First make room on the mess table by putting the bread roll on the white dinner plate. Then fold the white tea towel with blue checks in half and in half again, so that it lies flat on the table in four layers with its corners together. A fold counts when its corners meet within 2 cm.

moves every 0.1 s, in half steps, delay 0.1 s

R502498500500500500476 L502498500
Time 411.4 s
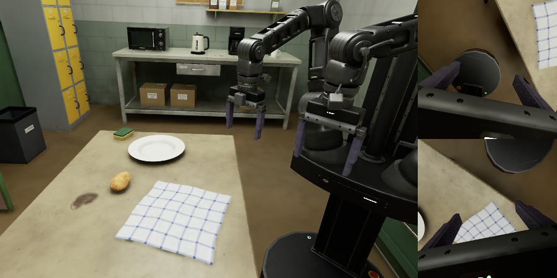C526 R533592452500600500572500431110e601499495 L572582386500600500428500569110e655498393

R492502502498498502500
R476506503498496504500
R454510505496494508500 L502500500
R432516506492492510500
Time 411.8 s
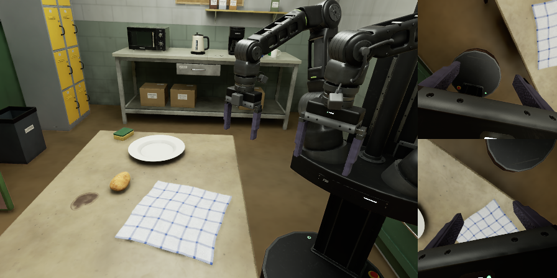C526 R527594452497600498574501433093e598499495 L572581386500600500428500569110e655498393

R418520508490492512500
R410520510490490514500
R408520510492490514500
R406522510492490514500
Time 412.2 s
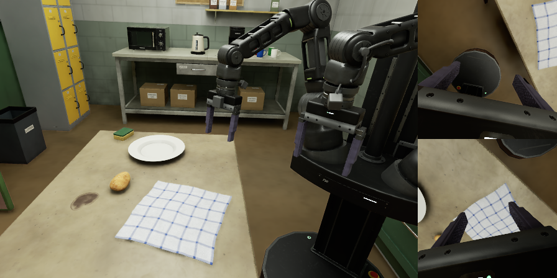C526 R508599455490599490579502438086e587499491 L572582386500600500428500569110e655498393

R406522510490490514500
R406520510490490514500
R406520510490490514500
R406524510490490514500
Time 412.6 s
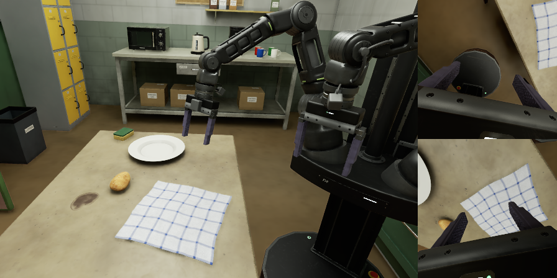C526 R486604457483597482583504445086e573502487 L572582386500600500428500569110e655498393

R408526510490490514500
R408528510490490516500
R410530510490492516500
R410534510490492514500
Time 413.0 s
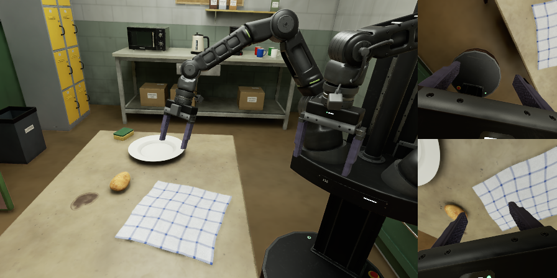C526 R466611459475593473586509450086e558510483 L572582386500600500428500569110e655498393

R412538508490490514500
R414542508490490514500
R416544508490490514500
R416546506490490514500
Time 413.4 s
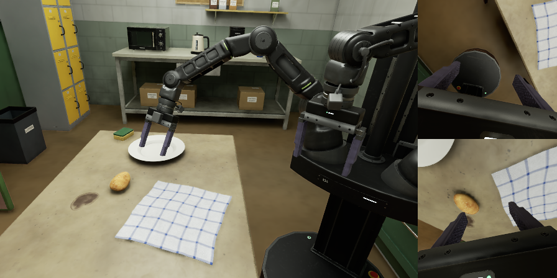C526 R446621461470588464589513457086e543524484 L572582386500600500428500569110e655498393

R420546506490492514500
R426546506490492514500
R440538506492492514500
R458528503492494512500
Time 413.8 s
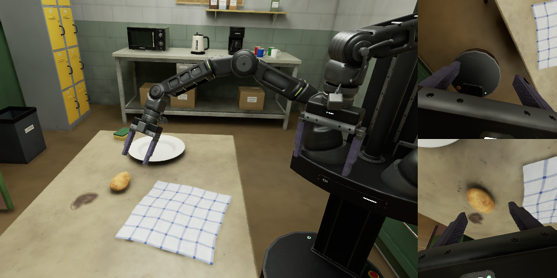C526 R430632463465583457591518462086e532543486 L572582386500600500428500569110e655498393

R476514501494496508500
hold
hold
hold
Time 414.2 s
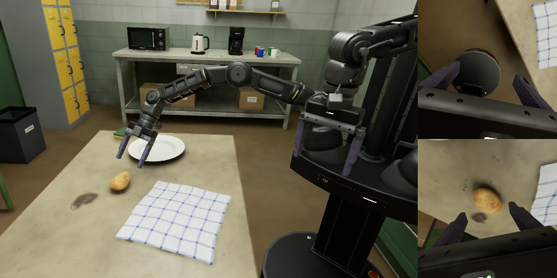C526 R426634463464581454591520463086e530549487 L572582386500600500428500569110e655498393

hold
R502496498
R504494498
R504494498
hold
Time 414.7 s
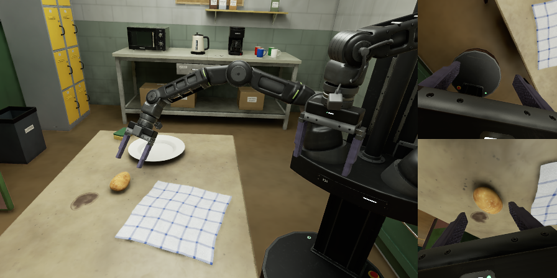C526 R426633463463581454591520463086e531548487 L572582386500600500428500569110e655498393

hold
R502500498
R496512492
R490526484
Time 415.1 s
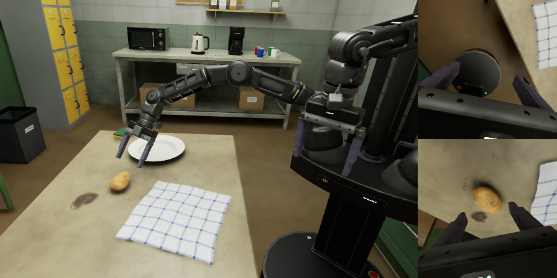C526 R426634462463581454591520463086e530549487 L572582386500600500428500569110e655498393

R485542474
R481552466
R483546470
R487532478500500500484
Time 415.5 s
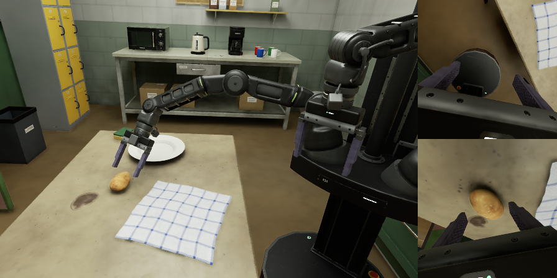C526 R422644456464581454591519463086e526561482 L572582386500600500428500569110e655498393

R492516490
R498506496500502502464
R502500498
R502498498
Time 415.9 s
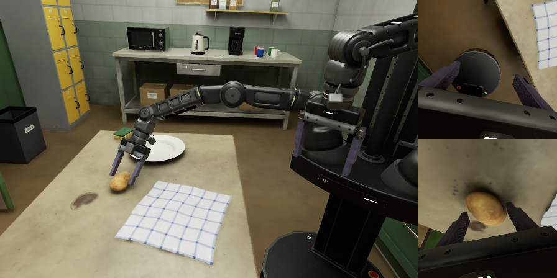C526 R420648454463581454591520462064e526565481 L572582386500600500428500569110e655498393

hold
R502500498
R502500498
R502500498
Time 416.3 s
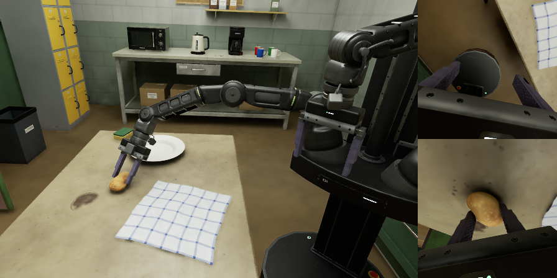C526 R420648454463581454591520462051e526566481 L572582386500600500428500569110e655498393

R502500498
R502498498
R502484498
R502466500
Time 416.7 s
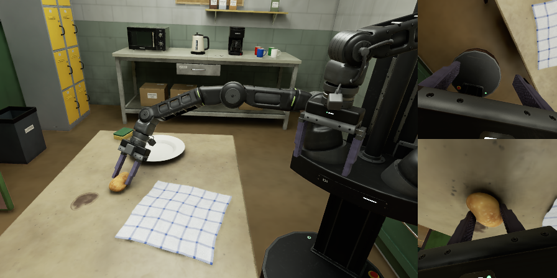C526 R420648453463581454591520462050e526566481 L572582386500600500428500569110e655498393

R502444500
R502432500
R504438500
R504456500
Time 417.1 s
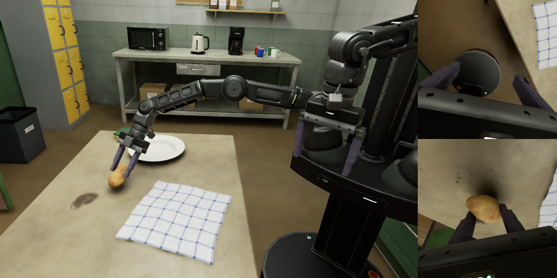C526 R420635453463581454590520462050e527557481 L572582386500600500428500569110e655498393

R504476500
hold
hold
hold
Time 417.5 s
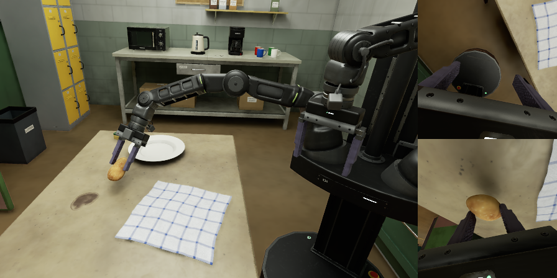C526 R420633453463581454591520462050e527556481 L572582386500600500428500569110e655498393

R514496510500502500500
R527496525500504500500
R543494541500508500500
R557496553500510500500
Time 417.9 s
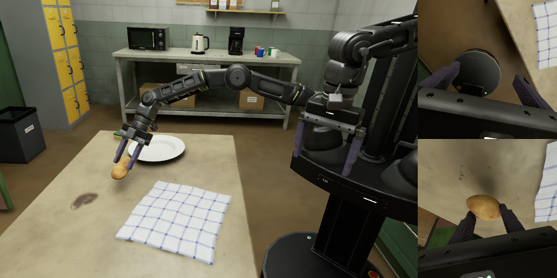C526 R425633459462581455589520459050e530547485 L572582386500600500428500569110e655498393

R567494560500510500500
R570496564500510500500
R570496564500510500500
R570498566500510498500
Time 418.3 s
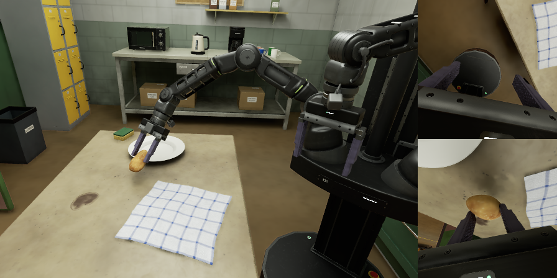C526 R440632472457581459585520452050e540532494 L572582386500600500428500569110e655498393

R572498566500510498500
R572496566500510500500
R570496564500510500500
R570498566500510498500
